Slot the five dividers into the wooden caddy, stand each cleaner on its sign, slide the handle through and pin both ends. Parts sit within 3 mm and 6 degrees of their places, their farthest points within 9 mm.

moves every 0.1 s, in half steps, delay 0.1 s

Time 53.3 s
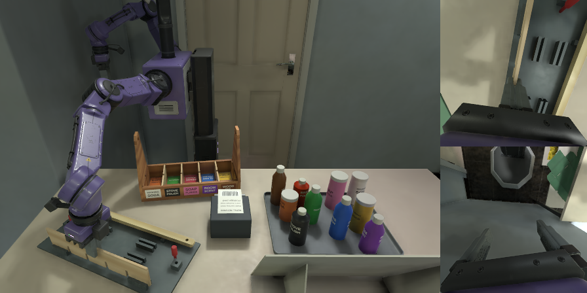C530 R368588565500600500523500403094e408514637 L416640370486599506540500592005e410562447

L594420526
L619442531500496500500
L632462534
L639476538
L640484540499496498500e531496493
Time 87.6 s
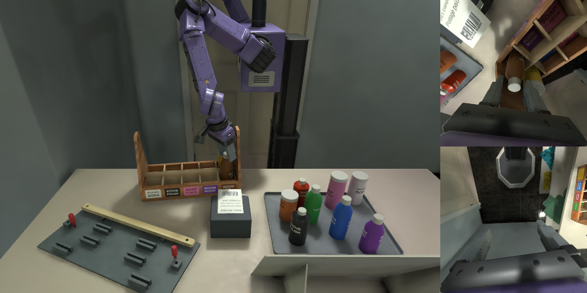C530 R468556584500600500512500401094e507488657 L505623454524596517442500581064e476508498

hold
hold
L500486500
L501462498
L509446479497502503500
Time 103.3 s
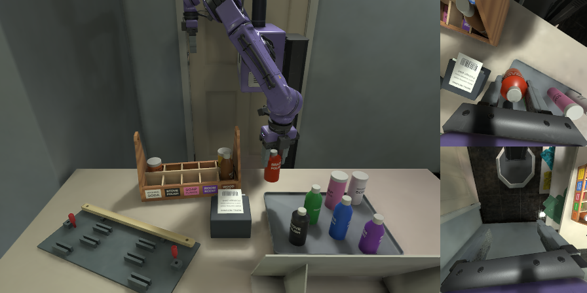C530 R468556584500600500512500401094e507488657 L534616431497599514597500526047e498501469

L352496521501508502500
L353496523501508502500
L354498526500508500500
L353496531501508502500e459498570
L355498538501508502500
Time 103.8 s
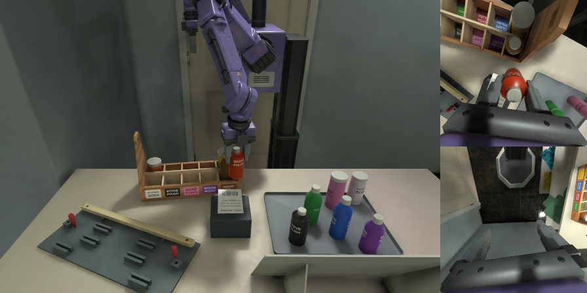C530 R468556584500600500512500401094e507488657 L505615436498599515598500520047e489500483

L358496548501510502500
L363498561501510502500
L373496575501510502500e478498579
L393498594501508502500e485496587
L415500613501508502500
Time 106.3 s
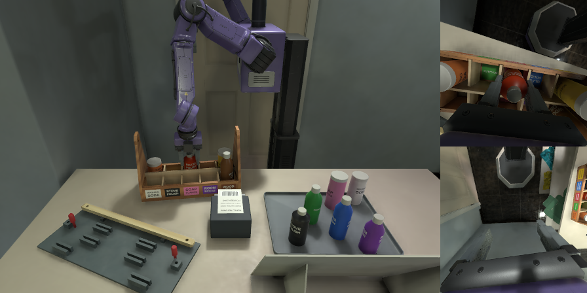C530 R468556584500600500512500401094e507488657 L469640467499599516600500509047e473512499

hold
L500504500
hold
hold
L500500500500500500520
hold
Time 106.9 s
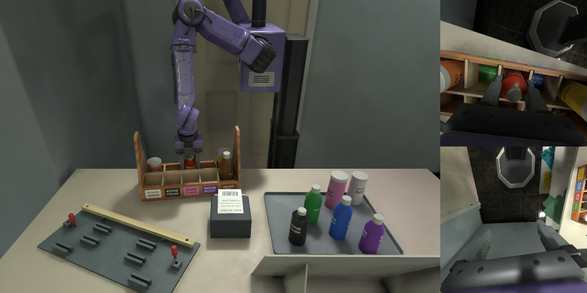C530 R468556584500600500512500401094e507488657 L469642467498599515600500509053e473513498

hold
hold
L500494500
L500472500
L503446495
L519432472
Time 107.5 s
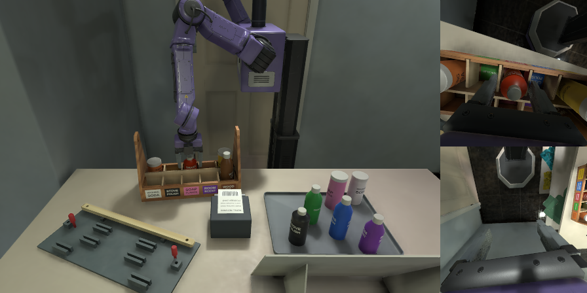C530 R468556584500600500512500401094e507488657 L469638467498599515600500509067e474511499

L538430444498500499500
L555442416498500499500e521478478
L567456396496500499500e515490458
L572468384496502499500e513502442
L577476381494502500500e514506432
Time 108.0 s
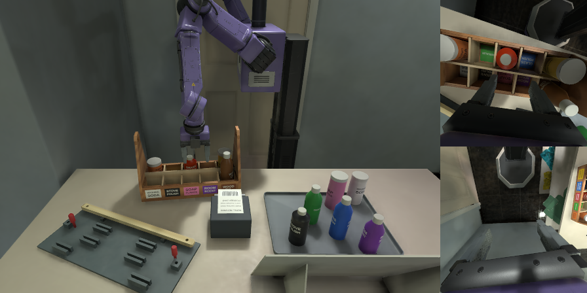C530 R468556584500600500512500401094e507488657 L478628454498599514600500509067e478506497

L581478380e517512427
L584480383493502498500
L587480388493502498500
L593482393493502498500
L600482397494502500500
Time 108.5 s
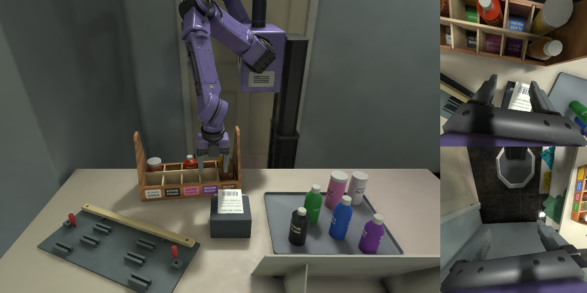C530 R468556584500600500512500401094e507488657 L496623428499600510600500508067e483508480

L607482401494500500500e537514425
L613482408494500500500e538516429
L614482412493500498500
L616482418493502498500
L619480419493502498500
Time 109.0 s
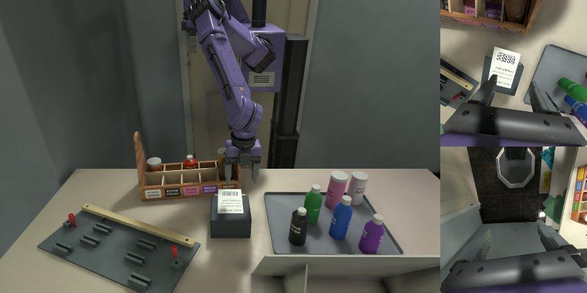C530 R468556584500600500512500401094e507488657 L517619410499600506600500507067e491511465

L622480422494502500500
L625482426494502500500
L624484430494502500500e560528442
L621490435
L605504444493502498500
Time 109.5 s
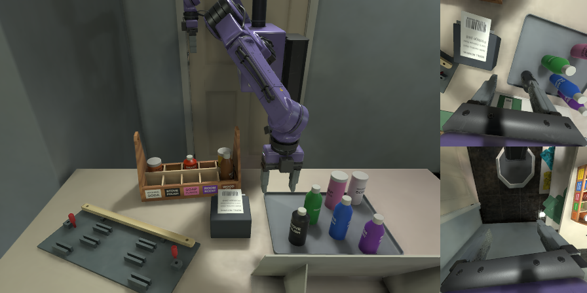C530 R468556584500600500512500401094e507488657 L539616396499600503600501506067e501514455

L585520455
L554532470
L529534484
L509526495
L502514499
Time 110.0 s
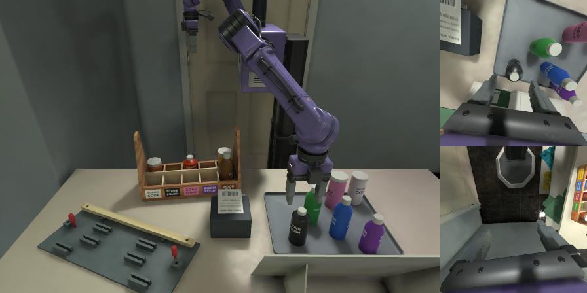C530 R468556584500600500512500401094e507488657 L553621389500600501600500505067e511521446

L500504500
hold
hold
hold
L501514502500498500500
L502528501
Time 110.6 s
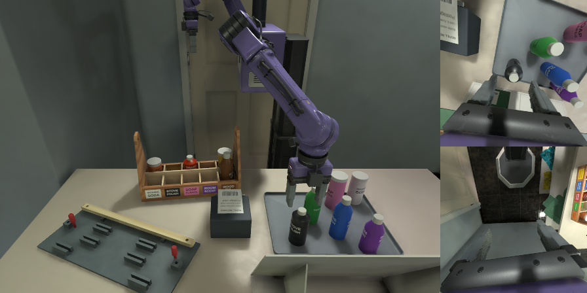C530 R468556584500600500512500401094e507488657 L553622389500600500600500505067e511522446

L502540501
L502548501
L500558500
L500564500498500501500
L500562500
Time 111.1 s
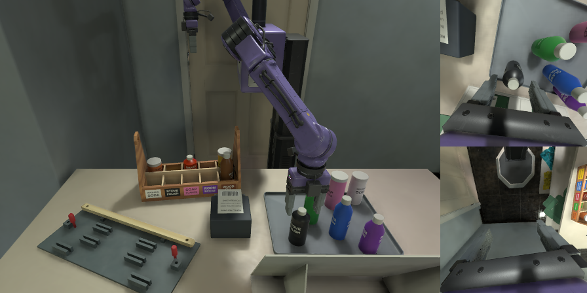C530 R468556584500600500512500401094e507488657 L553632389500600500600500506067e514526443

L498552501
L498536501
hold
hold
hold
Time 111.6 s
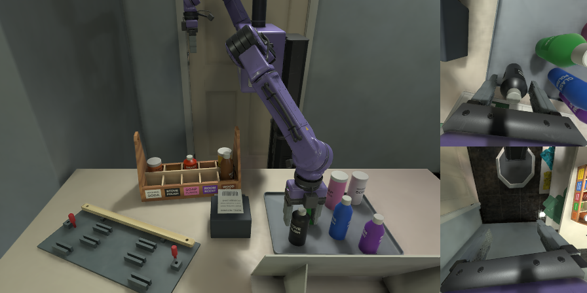C530 R468556584500600500512500401094e507488657 L553639389500600500600500506067e516530442

hold
L501500502500500500460
L502500501500500500460
L502498499500500500460
L502498499500500500490
L500494500500500500490
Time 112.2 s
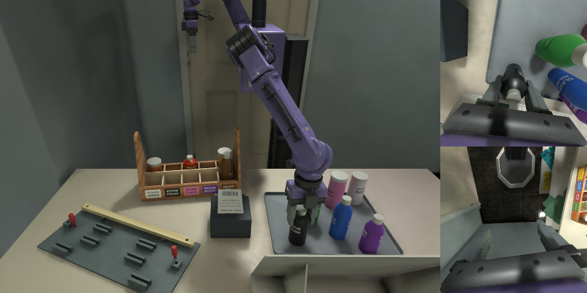C530 R468556584500600500512500401094e507488657 L553639389500600500600500506048e516530442

L500472500500500500490
L497444503
L479418514
L458402528500502500500
L428406545500506500500e432428561
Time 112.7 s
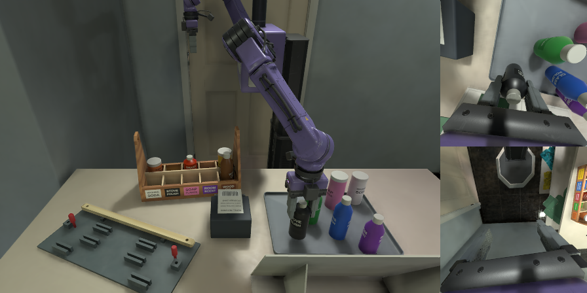C530 R468556584500600500512500401094e507488657 L551629391500600499600500506048e512523445

L405420560502506499500e423430573
L386440569502508499500e421436582
L378454576502508499500e425444588
L376464578502508501500e430450592
L375470581502508501500
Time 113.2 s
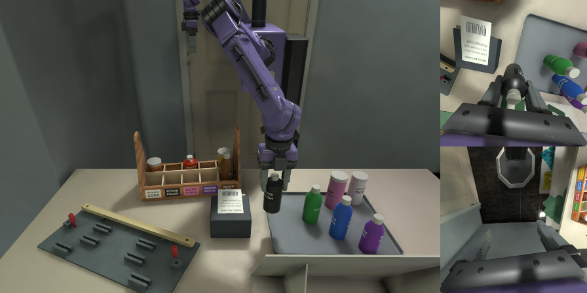C530 R468556584500600500512500401094e507488657 L530616403500600499600500501048e496510461

L373474581502508501500
L371478582502508499500
L371478582500508500500e450474603
L371478580500510500500e455480606
L371478580500510500500e461484606
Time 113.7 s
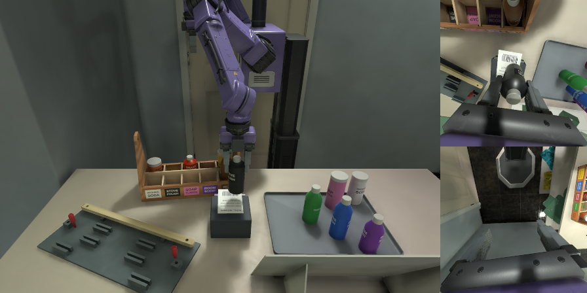C530 R468556584500600500512500401094e507488657 L504611418500600499600500495048e486503481

L373478579502508499500e468488602
L373478581502508499500e476492600
L373478581502508501500e481496597
L373482579501508502500
L371488580501508502500
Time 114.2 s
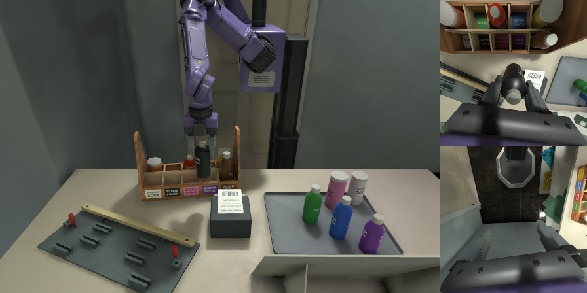C530 R468556584500600500512500401094e507488657 L479607434500600500599500490048e480502501

L371502580500508500500
L376516576500508500500e479524560
L399540562500508500500e475534536
L428558545e473538514
L459562526e476534496
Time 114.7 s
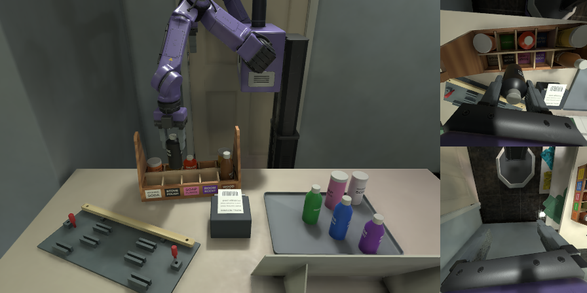C530 R468556584500600500512500401094e507488657 L457611447501600499599499484048e476507512

L482552511e481526491
L497532503e489516491
Le495508495
hold
L501500502
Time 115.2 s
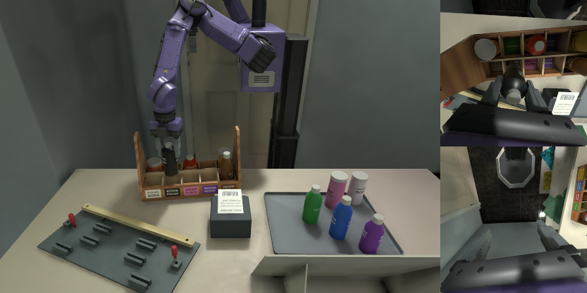C530 R468556584500600500512500401094e507488657 L455618448500600500599500484048e474510511

hold
hold
L498518501
L498536501502500499500
L498560501
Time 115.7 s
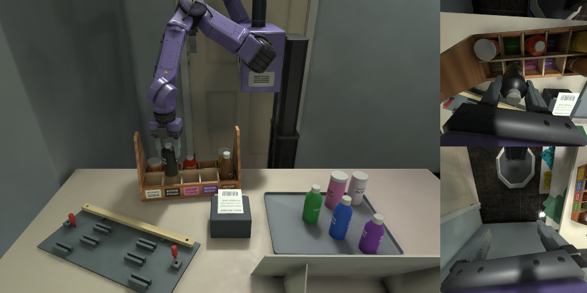C530 R468556584500600500512500401094e507488657 L454620449500600500599500484048e473511510

L498574501e478542473
L499580498e476548473
L502576499e478546475
L502560499e484536480
L502542501e489526484
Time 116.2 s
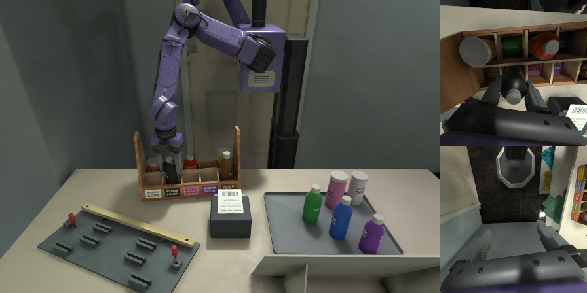C530 R468556584500600500512500401094e507488657 L454635448501600501599500484048e469520505

L501524502e495514491
Le497508497
hold
hold
hold
L500500500500500500512
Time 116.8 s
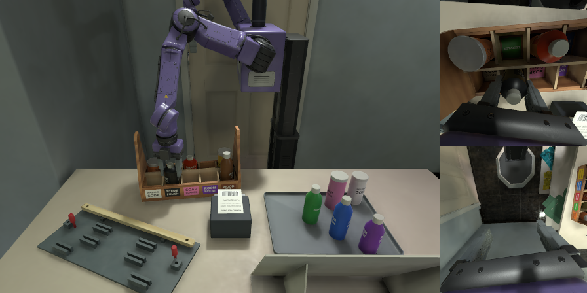C530 R468556584500600500512500401094e507488657 L454638449500600500599500484048e468522504

hold
hold
hold
L500494500
L500470500
L504440499
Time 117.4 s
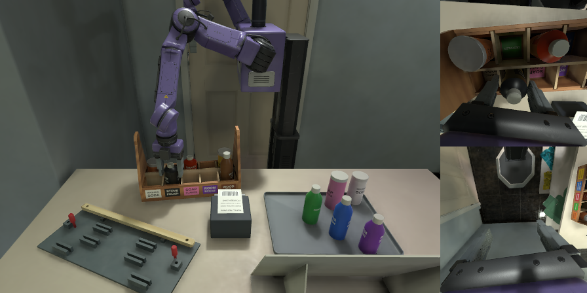C530 R468556584500600500512500401094e507488657 L454638448500600500599500484060e468521504

L525414493502500501500
L551402484e534434511
L584410474506500500500e538436494
L610428463508502498500e537446475
L629452458512502497500e535456453
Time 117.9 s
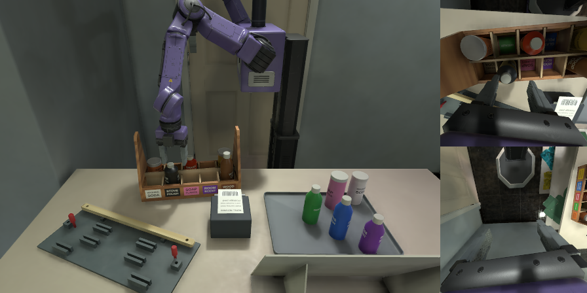C530 R468556584500600500512500401094e507488657 L462622446500600502599501484060e475509505

L638468453512502497500e532468437
L645480453512502497500e530478429
L643486454512502497500e528486424
L645488455512502497500e529492419
L645488453510502497500e533498416
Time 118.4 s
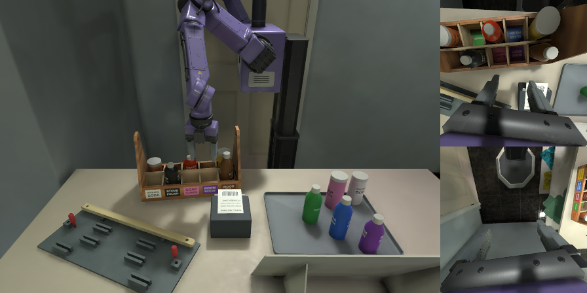C530 R468556584500600500512500401094e507488657 L490616437501600510598501483060e481504491

L645490453510502497500e536502415
L645490453510502497500e540508412
L647490453512502497500e542514411
L646490451512502497500e546520410
L647490453509502495500
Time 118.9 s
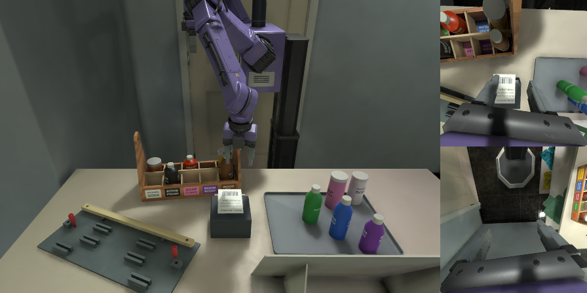C530 R468556584500600500512500401094e507488657 L518613427502598517598501481060e490505473

L646490451509500495500
L647488453509502495500
L647490453510502497500e566538417
L647490453510502497500
L641496454510502497500
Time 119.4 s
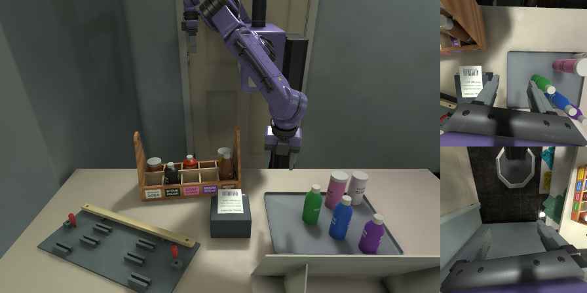C530 R468556584500600500512500401094e507488657 L547611418504597524598501480060e502511456

L624510459509502495500
L599526468
L562536478503500497500
L530536489
L511526495
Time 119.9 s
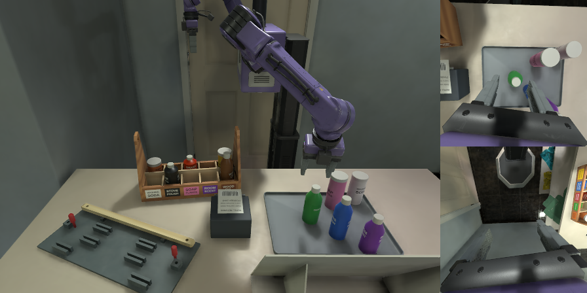C530 R468556584500600500512500401094e507488657 L568615411506595530598501480060e514520446

hold
hold
hold
hold
L500514500500500500483
L500526500
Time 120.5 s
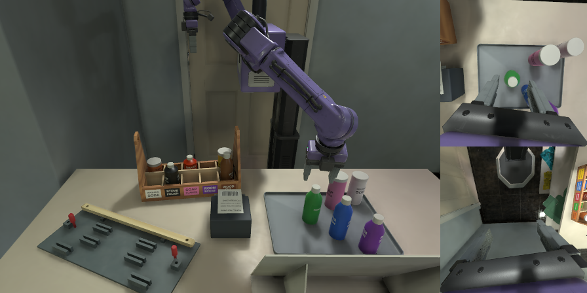C530 R468556584500600500512500401094e507488657 L569617411506595529598500480060e515521445

L501540502
L500544500
L502546499
L500544500
L500530500
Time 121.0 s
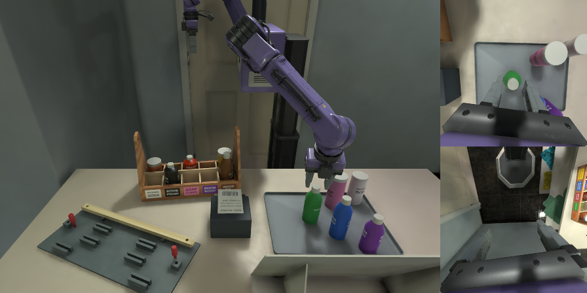C530 R468556584500600500512500401094e507488657 L569625411506595529598500480043e517525443

L498516501
hold
hold
hold
L500500500500502500460
L500500500500502500460
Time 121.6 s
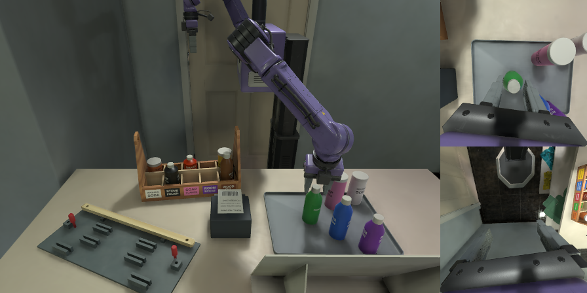C530 R468556584500600500512500401094e507488657 L569628411506595529598500480043e517526442

L502500501500500500460
L501500502500500500490
L502496501500500500490
L500474500500500500490
L498446501
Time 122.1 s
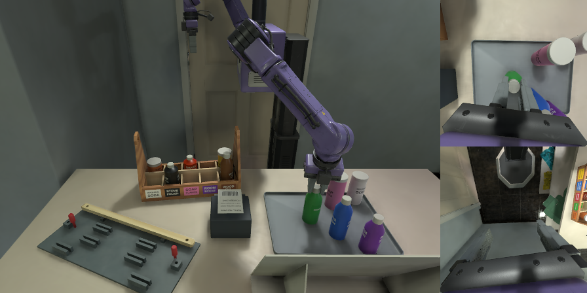C530 R468556584500600500512500401094e507488657 L569628411506595529598500479024e517526442

L488412501
L473390508e456448537
L446386513e444438551
L419394521
L391416526
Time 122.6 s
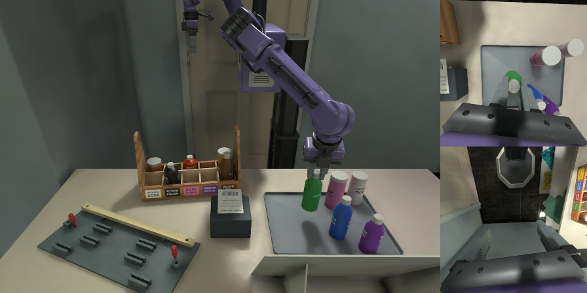C530 R468556584499600500512500401094e507488657 L564610412506596529598500479024e509515450

L375436529500498500500
L365456531
L360468533e435466578
L359478537502498499500
L357484540
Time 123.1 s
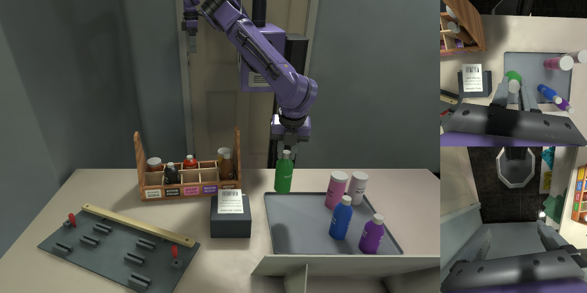C530 R468556584500600500512500401094e507488657 L539599417506596528598500480024e495506465

L359488546
L360488550e456482581
L362488555500498500500e459484584
L361488562e464486585
L365488567e470486585
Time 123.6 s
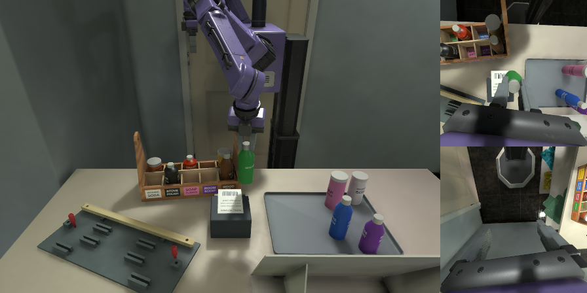C530 R468556584500600500512500401094e507488657 L512597426506596529598499481024e486503482

L367488573e476486586
L372488577e482488584
L375488581501498502500e486488583
L379488586e492490581
L382488589e495492580
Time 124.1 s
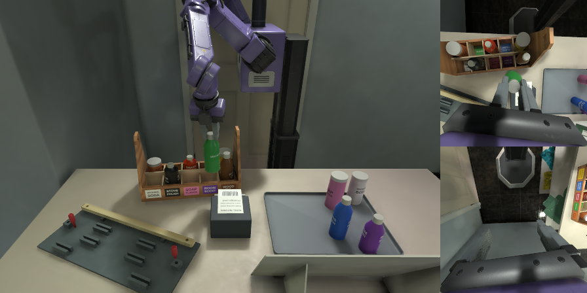C530 R468556584500600500512500401094e507488657 L486595440506596529598499482024e482500499

L383492593502498499500e496496576
L383498593e497502569
L385512593e492508560
L392528588500498500500e487518549
L414550570e480526533
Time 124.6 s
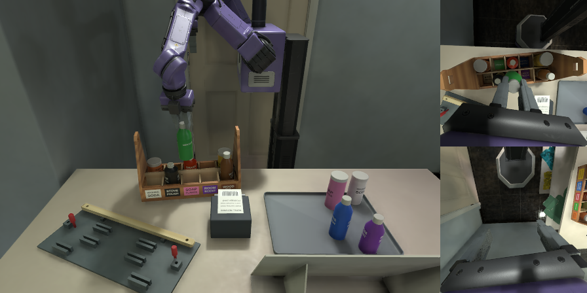C530 R468556584500600500512500401094e507488657 L465594456506596529598499482024e481500510

L437564551501498502500e475532515
L465564531
L483552515
L495532505
hold
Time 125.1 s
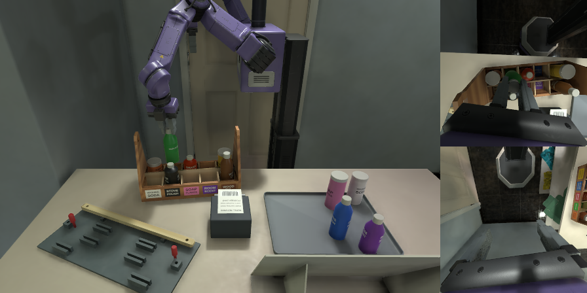C530 R468556584500600500512500401094e507488657 L453606466506595529599499483024e476506514

hold
L499500502
hold
hold
L500516500
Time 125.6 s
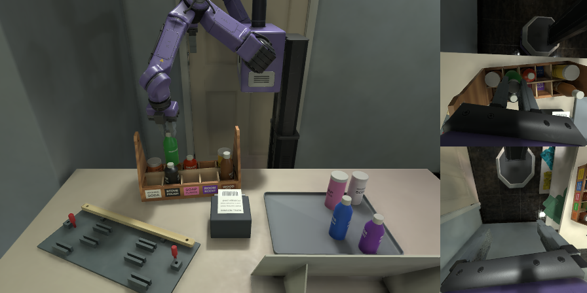C530 R468556584500600500512500401094e507488657 L453607466505596529599499483024e476507513

L500536500
L500560500
L500574500500498500500e472544483
L500578500e470550481
L502574499
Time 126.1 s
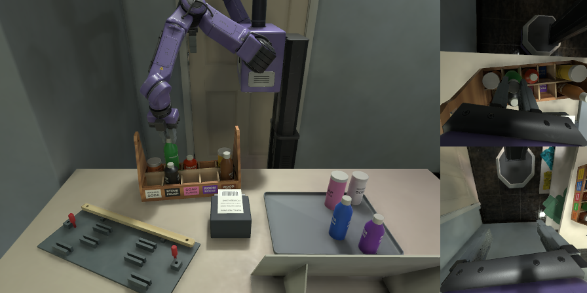C530 R468556584500600500512500401094e507488657 L452617466505595529599499484024e472513511

L502560499
L502544499
hold
L500510500
hold
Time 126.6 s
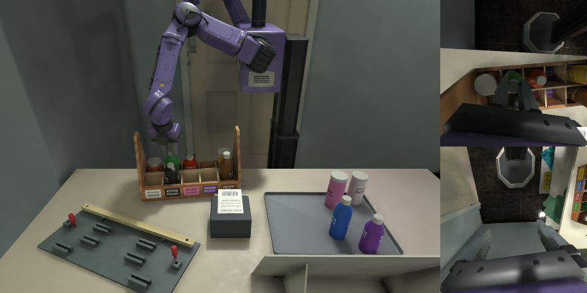C530 R468556584500600500512500401094e507488657 L453627466505595529599499484024e469518508

hold
L502500501500500500519
L501500502
hold
hold
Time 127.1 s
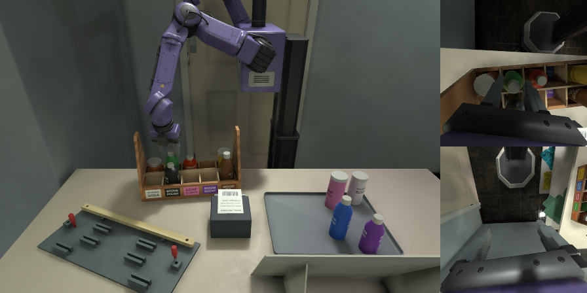C530 R468556584500600500512500401094e507488657 L453627466505596529599500484043e469518508

L500496500
L504474499
L512450492
L543440476502504499500e518464499
L577444458504506499500e518466484
L607458443504508499500e516474468
